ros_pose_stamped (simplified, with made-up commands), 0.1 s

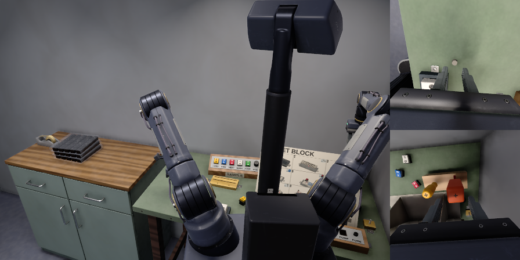R 530 -491 256, -1 0 -100, -26 -97 0, 56. L 459 329 70, 0 -1 -100, 96 -26 0, 30. Base. Camera -610 127 877, 90 9 -43, 8 -100 -3
right_pose: {position: {x: 0.5301, y: -0.4909, z: 0.2562}, orientation: {x: -0.991, y: 0.130, z: 0.004, w: 0.001}}
right_gripper: {position: 0.0557}
left_pose: {position: {x: 0.4590, y: 0.3293, z: 0.0699}, orientation: {x: 0.795, y: 0.607, z: -0.001, w: 0.002}}
left_gripper: {position: 0.0299}
base: {forward: 0.0000, left: 0.0000, turn_left: 0.000}

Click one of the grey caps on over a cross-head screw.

right_pose: {position: {x: 0.5301, y: -0.4910, z: 0.2562}, orientation: {x: -0.991, y: 0.130, z: 0.005, w: 0.002}}
left_pose: {position: {x: 0.4585, y: 0.3294, z: 0.0644}, orientation: {x: 0.794, y: 0.607, z: -0.002, w: 0.002}}
